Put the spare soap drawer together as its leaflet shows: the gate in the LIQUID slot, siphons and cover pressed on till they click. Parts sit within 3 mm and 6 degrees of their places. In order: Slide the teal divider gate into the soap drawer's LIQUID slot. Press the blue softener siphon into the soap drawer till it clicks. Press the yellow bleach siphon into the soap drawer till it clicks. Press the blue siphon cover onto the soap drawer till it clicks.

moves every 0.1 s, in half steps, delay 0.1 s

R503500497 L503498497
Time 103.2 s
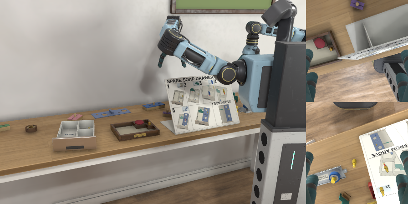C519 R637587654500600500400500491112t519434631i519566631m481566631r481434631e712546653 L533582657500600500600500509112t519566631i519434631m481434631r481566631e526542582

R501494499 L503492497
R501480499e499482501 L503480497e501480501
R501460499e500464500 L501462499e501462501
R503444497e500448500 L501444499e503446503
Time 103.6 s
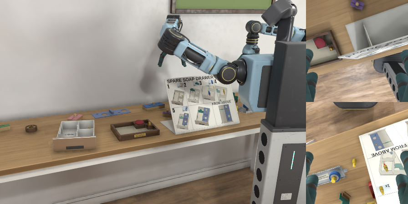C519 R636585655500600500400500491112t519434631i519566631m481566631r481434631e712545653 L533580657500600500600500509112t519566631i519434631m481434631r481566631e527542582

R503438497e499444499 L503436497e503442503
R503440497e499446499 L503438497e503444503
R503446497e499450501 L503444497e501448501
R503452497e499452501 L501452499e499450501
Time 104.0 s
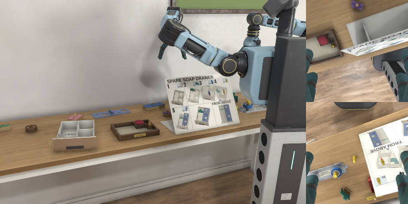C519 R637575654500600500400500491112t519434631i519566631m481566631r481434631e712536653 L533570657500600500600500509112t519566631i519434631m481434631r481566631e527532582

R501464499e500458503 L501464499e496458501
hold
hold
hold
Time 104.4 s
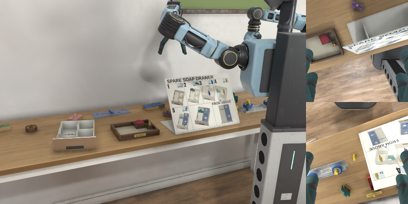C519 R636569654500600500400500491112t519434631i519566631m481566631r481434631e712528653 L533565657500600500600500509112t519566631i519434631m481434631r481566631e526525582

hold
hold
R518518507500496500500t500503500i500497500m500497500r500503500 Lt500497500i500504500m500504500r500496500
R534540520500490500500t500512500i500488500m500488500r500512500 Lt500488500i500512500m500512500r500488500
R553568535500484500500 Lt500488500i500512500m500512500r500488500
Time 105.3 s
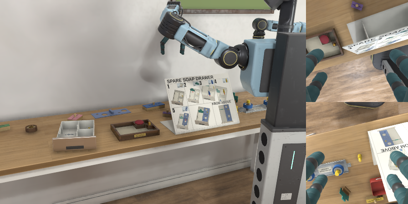C519 R650588664500600499403500476079t519453631i519549631m481549631r481451631e725539654 L533565657500600500600500509079t519547631i519452631m481452631r481548631e526525582

R574596548501476499500t500512500i500488500m500488500r500512500e558552488 Lt500489500i500511500m500511500r500489500
R576598549501476499500t500512500i500489500m500489500r500511500e557548484 Lt500489500i500511500m500511500r500489500
R576598549501476501500t500512500i500489500m500489500r500511500 Lt500489500i500511500m500511500r500489500
R574598551501476501500t500512500i500488500m500488500r500512500 Lt500488500i500512500m500512500r500488500
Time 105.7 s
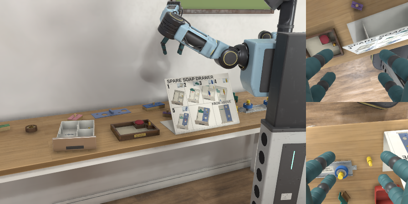C519 R661603672500600499407500464056t519466631i519538631m481538631r481462631e733546653 L533565657500600500600500509057t519535631i519462631m481462631r481538632e526525582

R576598549503476500500t500512500i500488500m500488500r500512500 Lt500488500i500512500m500512500r500488500
R576598549501476499500t500512500i500488500m500488500r500512500 Lt500494500i500512500m500512500r500488500
R574596551501478499500t500505500i500488500m500488500r500512500 Lt500494500i500506500m500506500r500494500
R573596549501478499500t500504500i500494500m500494500r500506500 Li500506499m500506499r500494499
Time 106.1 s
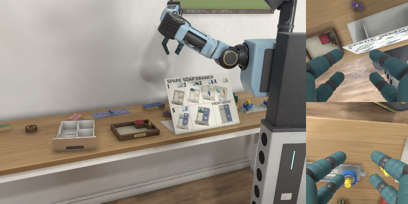C519 R673620681500600500413500451028t519480631i519524632m481524632r481476632e741554649 L533565657500600500600500509032t519524631i519475632m481475632r481525632e526525582

R570592546503478500500i500498499m500498499r500502499 Lt500491497i500512496m500512496r500488496
R560578539503480500500t500508498i500491497m500491497r500509497e513522490 Lt500498499i500502499m500502499r500497499
R548560532503486500500t500502499i500497499m500497499r500503499 Li500500501m500500501
R528534520501492499500t500506498i500490497m500490497r500510497 Lt500503501
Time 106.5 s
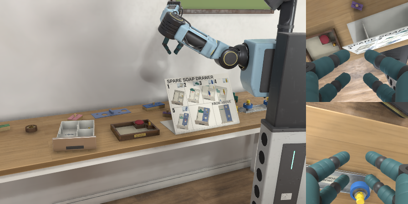C519 R685636690500600500421500439014t519486630i519516630m481516630r481484630e745561646 L533565657500600500600500509021t519518630i519481630m481481630r481518630e526526582

R514514509t500497501i500502501m500502501r500498501 Lr500502501
hold
R501500499
hold
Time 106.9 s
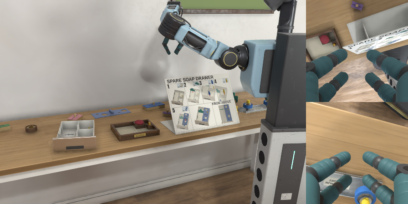C519 R687638691501600500421500438016t519484631i519516630m481516630r481484630e745562646 L533565657500600500600500509024t519520631i519479632m481479632r481520631e527526582

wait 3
R500498497 L503498494
hold
hold
R501498499
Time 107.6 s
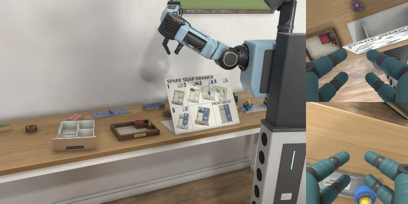C519 R687638691501600500421501438018t519483631i519517631m481517631r481483631e745562647 L533564656500600500600500509024t519520631i519479632m481479632r481520631e526526582

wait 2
B502500501
B509500504
B519501508
L501500504 B529501513
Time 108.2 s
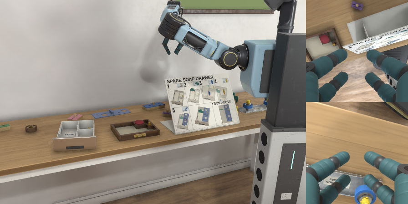C519 R686638693500600500422501438018t519483631i519517631m481517631r481483631e744562651 L533564657500600500599500510024t519520631i519479632m481479632r481520631e526526584

B538501516
B545501520
B550502522
B554503524
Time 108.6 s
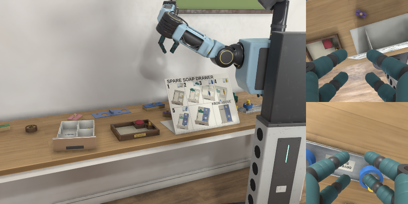C519 R678638709501600500424500434018t519483631i519517631m481517631r481483631e739562668 L527564667500600500599500514024t519520631i519479632m481479632r481520631e524526592

B556503524
B556502524
B554502523
B550502522
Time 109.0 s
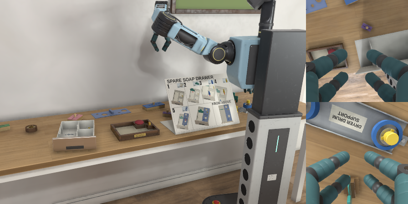C519 R663638737501600500430500429018t519483631i519517631m481517631r481483631e725562704 L515565683500600500598500522024t519520631i519479632m481479632r481520631e517526610

B544502519
B537501516
B528501513
B519501509
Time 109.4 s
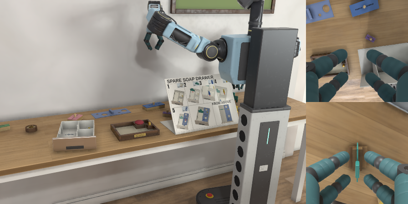C519 R652638754501600500434500425018t519483631i519517631m481517631r481483631e718561720 L507565693500600500596500527024t519520631i519479632m481479632r481520631e514526618

hold
hold
hold
hold
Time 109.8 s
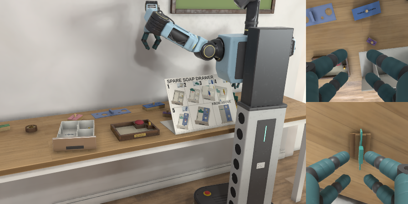C519 R648638759501600500435501424018t519483631i519517631m481517631r481483631e715561726 L505564695500600500596500528024t519520631i519479632m481479632r481520631e512526620

hold
hold
hold
hold
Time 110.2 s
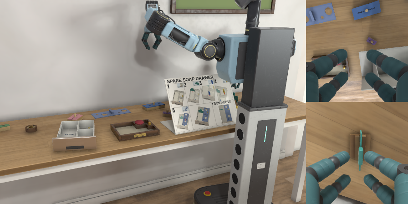C519 R649638759501600500435500424018t519483631i519517631m481517631r481483631e715562726 L505564695500600500596500528024t519520631i519479632m481479632r481520631e513526621

hold
hold
hold
hold
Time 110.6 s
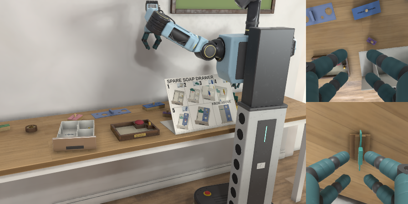C519 R649638759501600500435501424018t519483631i519517631m481517631r481483631e715562726 L505564695500600500596500528024t519520631i519479632m481479632r481520631e513526620

L501500497500496500500
L494508494502488499500
L485518488502474499500
L473534484502456496500
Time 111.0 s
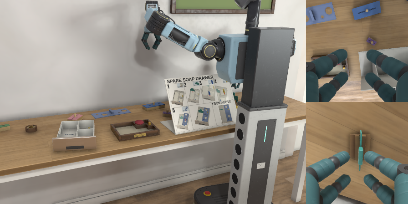C519 R649638759501600500435500424018t519483631i519517631m481517631r481483631e715562726 L505565695500600500595500531024t519520631i519479632m481479632r481520631e513526620

L465550480503438493500
L463570479502420492500i500500499
L466588481500408488500
L475604487499398487500e480574484
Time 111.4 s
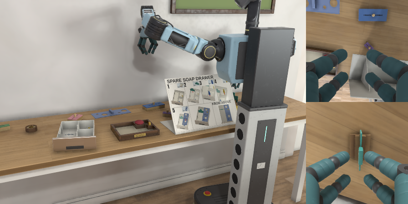C519 R649638759501600500435500424018t519483631i519517631m481517631r481483631e715562726 L498575692504600502576495565024t519520631i519480631m481479632r481520631e509535616

L489620498496392483500e478590493
L511634517493388478500e479602504
L538646544491388472500
L572648577490396466500e484628553
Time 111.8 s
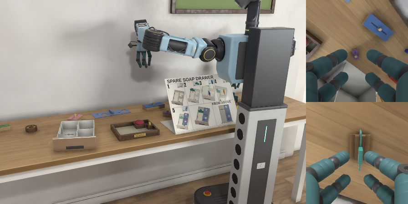C519 R649638759501600500435501424018t519483631i519517631m481517631r481483631e715561726 L497596693514599506520491598024t519520631i519480631m481479632r481520631e506552616

L603640607490410463500m500500499e492618579
L634618633488424467500e501600609
L656594642485436477500e510570629
L669568639484446486500e521550639
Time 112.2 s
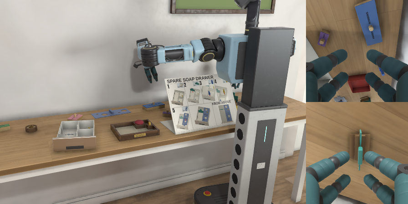C519 R648638759501600500435501424018t519483631i519517631m481517631r481483631e715562726 L511617708528595510471498596024t519520631i519480631m481480631r481520631e505567626

L665548626486454497500e529522641
L654530610487460506500e536498636
L634518592492464513500e538478621
L608508575495470518500e540468605
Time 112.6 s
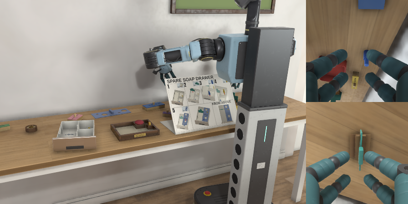C519 R649638759501600500435501424018t519483631i519517631m481517631r481483631e715561726 L541628733529595509443510581024t519520631i519480631m481480631r481520631e510572656

L582502561499474520500e540460591
L561498546501478521500e535464568
L541498533504484517500e528466551
L525496520503488512500e520474535
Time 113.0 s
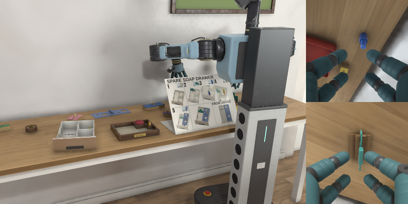C519 R649638759501600500435500424018t519483631i519517631m481517631r481483631e715561726 L554629743518598510431505573024t519520631i519480631m481480631r481520631e515567667

L511496510e511488517
Le505496508
hold
hold
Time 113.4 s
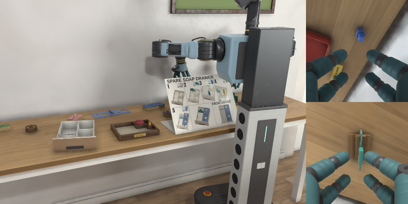C519 R649638759500600500435500424018t519483631i519517631m481517631r481483631e715562726 L557629746512599512427500569024t519520631i519480631m481480631r481520631e517564671

hold
hold
hold
L499500498
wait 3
L503524505
L505550511
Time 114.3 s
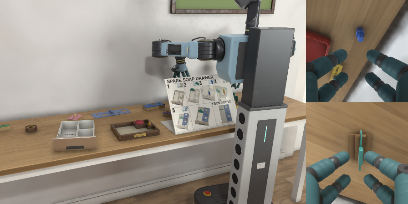C519 R649638759501600500435500424018t519483631i519517631m481517631r481483631e715562726 L557629746512599512427500569024t519520631i519480631m481480631r481520631e517564671

L508584519
L507600522t500496500i500504500m500504500r500496500
L506594517
L504576509503500501500t500496500r500496500
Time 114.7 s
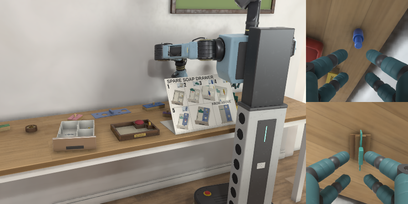C519 R649638759501600500435500424018t519483631i519517631m481517631r481483631e715562726 L558643750512599512428501569021t519518631i519481631m481481631r481519631e521569674

L504546502t500496500i500504500m500504500r500495500
L502520499t500496500i500504500m500504500
Lt500496500i500504500m500504500r500496500
Lt500496500i500504500m500504500r500495500
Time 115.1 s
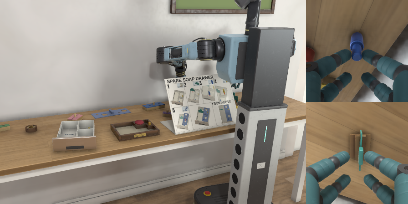C519 R649638759500600500435500424018t519483631i519517631m481517631r481483631e715562726 L558651751512598513428500569012t519514631i519485631m481485631r481514631e524574676

Lt500501500i500499500m500504500
Lt500501500m500504500r500496500
Lm500504500r500495500
Lm500504500
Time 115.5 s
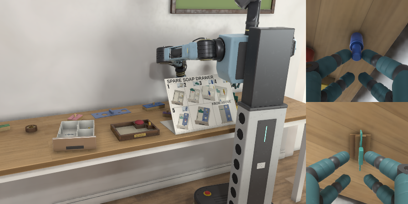C519 R649638759500600500435500424018t519483631i519517631m481517631r481483631e715562726 L558651751512598513428500569012t519514631i519485631m481490631r481509631e524574676

Lm500504500r500495500
Lm500504500r500497500
Lt500498499i500503499m500503499r500497499
Lt500493498i500510497m500509496r500491496
R498510497500502500500 Lt500495500i500504500m500503499r500498499
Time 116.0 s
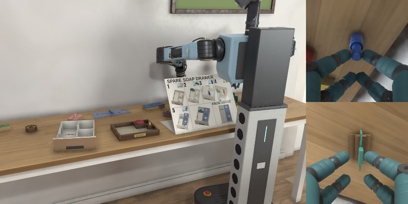C519 R649638759500600500435500424018t519483631i519517631m481517631r481483631e715562726 L558651751512598513428500569011t519513631i519485631m481493631r481506631e524574676

R494532494500506500500 Lt500499500i500502500m500504499r500496499
R490554492 Lt500496498i500508497m500510496r500490495
R490568492501506502500 Lt500492495i500515493m500516492r500484491
R494568494t500505500i500496500m500496500r500504500 Lt500491496i500515493r500483491
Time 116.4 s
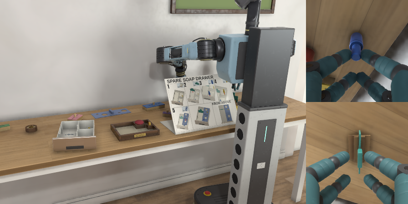C519 R648643758501600500433500426018t519483631i519517631m481517631r481483631e713564727 L558651751512598513428500569009t519512631i519486631m481493631r481506631e524574676

R498562497 Lt500491496i500515493m500517491r500483491
R501546497t500505500i500496500m500496500r500504500
Rt500505500i500496500m500496500r500504500
R501510497500500500500t500505500i500496500m500496500r500504500 Lm500516492
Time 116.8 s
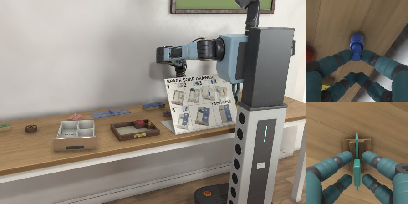C519 R647654758500600500432500427010t519487631i519514631m481514631r481486631e711569727 L558651751512598513428500569007t519511630i519487630m481494631r481505631e524574676

Rt500505500i500496500m500496500r500504500
Rt500505500i500496500m500496500r500504500
Rt500504500i500496500m500496500r500504500
Rt500501500i500501500m500496500r500504500
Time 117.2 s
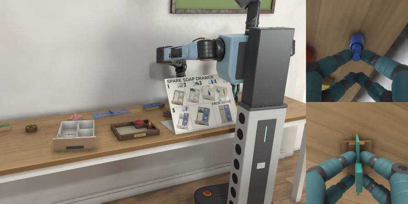C519 R647655758500600500432500427001t519493631i519510631m481510631r481490631e711569727 L558651751512598513428500569007t519511630i519487630m481494631r481505631e524574676

Ri500501500m500500501r500504500
Rt500506498i500493498m500494498r500505498
Rt500513494i500481491m500484491r500515492
R502494499t500518490i500473485m500474484r500524485 L501494497
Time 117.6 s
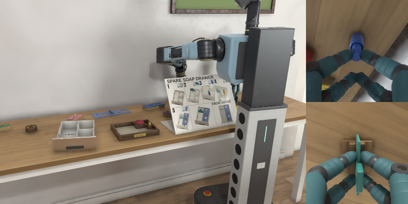C519 R647655758500600500432500427000t519494631i519510631m481509632r481493631e711569727 L558651751512598513428500569007t519511630i519487630m481494631r481505631e524574676

R502472499t500519489i500472483m500473483r500525484 L501472497
R502444499t500518489e510470501 L501444497
R501412497 L500410496
R501394497t500517490 L496388486
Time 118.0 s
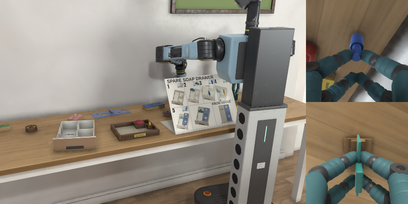C519 R647649758500600500432500427000t519496631i519509631m481507631r481494630e712567727 L558646751512598513428500569007t519511630i519487630m481494631r481505631e523572675

R499398498 L484394458
R501418497 L473416425e449456440
R499450498 L462448398
L458472387
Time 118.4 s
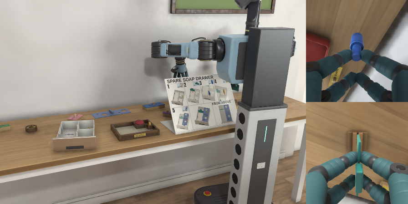C519 R647634758500600500432500427000t519496630i519509631m481507631r481494630e715561726 L555629743511598514427499569007t519511630i519487630m481494631r481505631e516565669

L462488398
R502498499 L469496420
L483498452
L494500476
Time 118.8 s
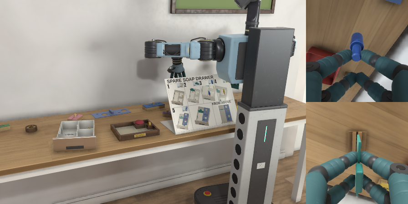C519 R647632758500600500432500427000t519496630i519509631m481507631r481494630e715559726 L549626726512598514427499569007t519511630i519487630m481494631r481505631e507562651

hold
hold
hold
hold
B500503502
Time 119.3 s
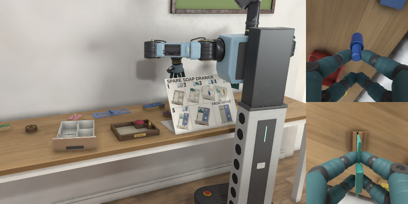C519 R647632758500600500432500427000t519496630i519509631m481507631r481494630e715559726 L549627725512598513428500569007t519511630i519487630m481494631r481505631e507562651

B500509506
B501516510
B502523514
B502530518
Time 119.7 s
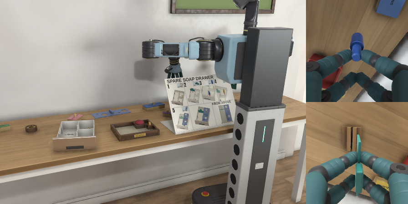C519 R641632757500600500433500425000t519496630i519509631m481507631r481494630e710559727 L543626723511599513426499567007t519511630i519487630m481494631r481505631e504562648

B501536522
B501541526
B502546529
B502551532
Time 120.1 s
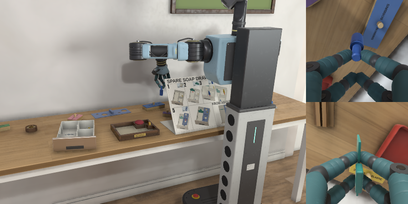C519 R616632753500600500439500421000t519496630i519509631m481507631r481494630e690559728 L521626712511598514422500562007t519511630i519487630m481494631r481505631e489562636

B502556535
B502560538
B502563540
B501566541
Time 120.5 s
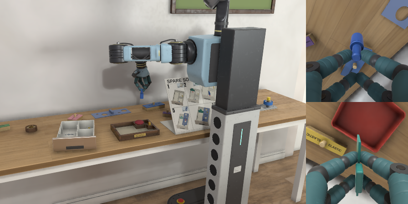C519 R580632744500600500447500415000t519496630i519509631m481507631r481494630e657559727 L490627693509598515416500554007t519511630i519487630m481494631r481505631e466562615

B501569542
B502571544
B502571545
L499500498 B502572545
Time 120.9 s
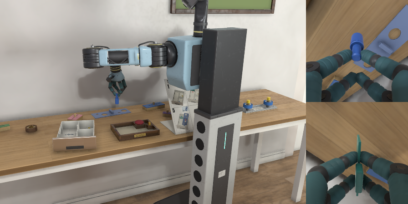C519 R538632728500600500459500409000t519496630i519509631m481507631r481494630e617559720 L455626665507598516409500542007t519511630i519487630m481494631r481505631e442562586

B501572545
B501571544
B501569543
B502567542
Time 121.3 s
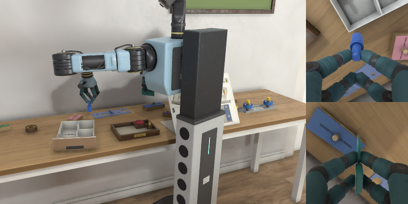C519 R496632705500600500471500404000t519496630i519509631m481507631r481494630e576559708 L422627632505598517405500530007t519511630i519487630m481494631r481505631e420562551

Rt500516491i500472483m500473483 B502564541
B502561539
B502557536
B502553533
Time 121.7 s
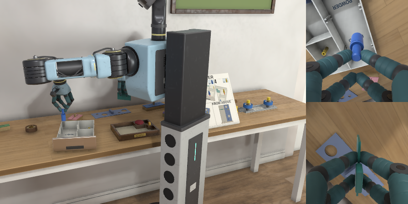C519 R462632681500600500483500402000t519496631i519509631m481507630r481494630e540559693 L397627600503598517402500518007t519511630i519487630m481494631r481505631e405562518

B502548530
B501543527
B501537523
B501531519
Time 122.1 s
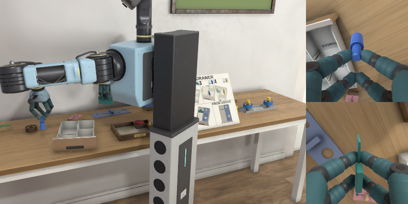C519 R439632660500600500491500400000t519496631i519509631m481507630r481494630e515559679 L382627574502598518400500510007t519511630i519487630m481494631r481505631e396562492

B502525515
B501518512
B501512508
hold
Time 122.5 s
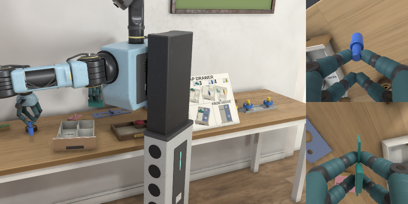C519 R429632649500600500495500400000t519496631i519509631m481507630r481494630e502559670 L375627561501598518400500506007t519511630i519487630m481494631r481505631e392562478

hold
hold
R487500480500496500500
R466502453498490500500
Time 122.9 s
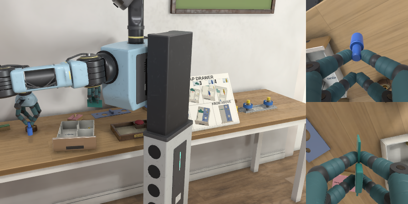C519 R428632649500600500496500400000t519496631i519509631m481507630r481494630e500560669 L375627561501598517400500505007t519511630i519487630m481494631r481505631e391562477

R442504424498484500500
R426506407498480502500
R419504396496476501500e398510450
R417506394496476501500e401510442
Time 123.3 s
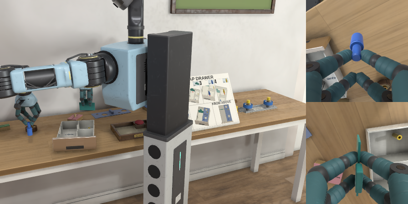C519 R418633637500600499505499400000t519496631i519509631m481507630r481494630e490561665 L375627560501598517400500505007t519511630i519487630m481494631r481505631e391562477

R419514394496476501500e402514432
R426524403498480502500e412520430
R447538428498484502500
R469546458
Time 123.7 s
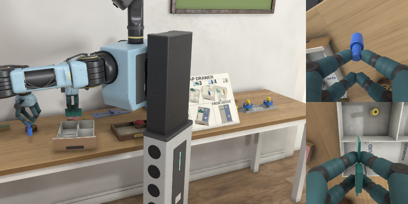C519 R405636619501600497518497402000t519496631i519509631m481507630r481494630e473563654 L375627560501598517400500505007t519511630i519487630m481494631r481505631e391562477

R488536482
hold
hold
hold
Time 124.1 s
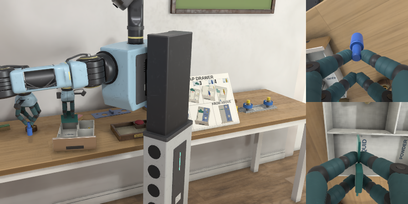C519 R402641615501600497521496402000t519496631i519509631m481507630r481494630e469567649 L375627560501598518400500505007t519511630i519487630m481494631r481505631e391562477

hold
R502500500499500504500
R503502496499500510500
R503506494498502512500
R503510494
